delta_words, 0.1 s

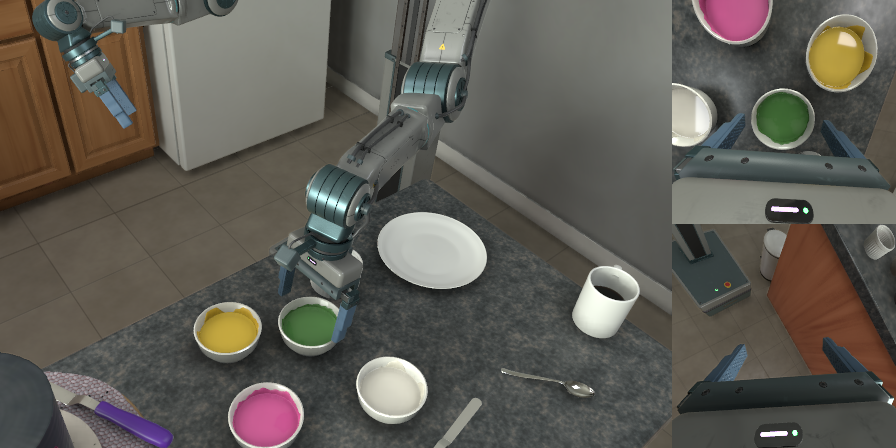R -368 704 1085, 53 83 -19, 20 -34 -92, 110. L 11 744 635, -13 98 -12, -70 -1 71, 110. Camera 815, 4 67 75, 100 -7 0

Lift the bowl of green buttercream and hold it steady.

R right 0 L right 1 down 24 near 1 tipaway 0
